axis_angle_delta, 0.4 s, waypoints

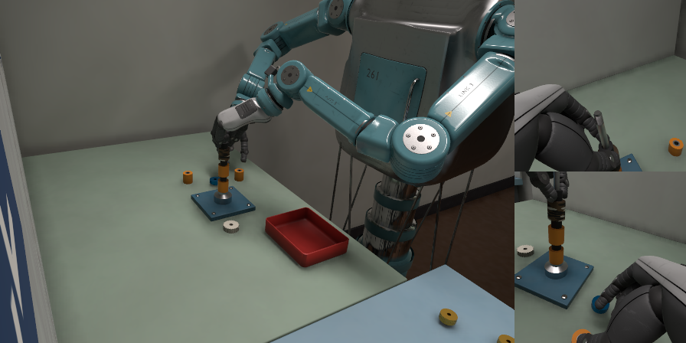R 400 -238 61, 0 50 -87, 100 1 0, 22, tips 15 21 124, 15 72 125, 7 43 71. L 491 -122 166, 0 -50 -87, -100 -1 0, 4, tips 15 -34 124, 16 -61 125, 6 -44 67. Base. Camera 892 663 514, -48 -76 -43, -86 51 6

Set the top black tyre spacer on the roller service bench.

right position: 8.1 -2.5 1.5; rotation: 0.16 0.80 0.57 0.1; gripper: 2.2; thumb: 0.0 -0.1 0.0; index: 0.0 0.0 0.0; middle: 0.0 0.1 0.3
left position: 0.1 0.0 0.0; gripper: 0.0; thumb: 0.1 -0.8 -0.2; index: 0.1 0.6 -0.2; middle: 0.0 -0.1 -0.4
base: 0.0 0.0 0.0
